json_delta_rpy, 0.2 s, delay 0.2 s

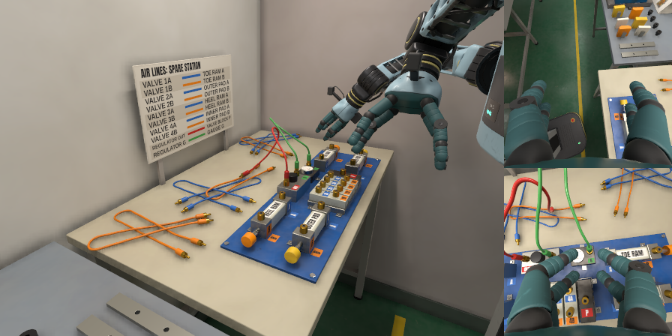R 474 -314 182, 56 -19 -81, -37 -93 -4, 26, tips 19 -21 131, 19 21 131, -19 21 131, -19 -21 131. L 346 201 315, 22 60 -77, 94 -35 0, 112, tips 19 66 131, 19 -66 131, -19 -66 131, -19 66 131. Base. Camera 446 722 495, 25 -88 -40, -96 -26 -2

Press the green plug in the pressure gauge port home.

{"right": {"position": {"x": 0.2, "y": -0.3, "z": -8.0}}}
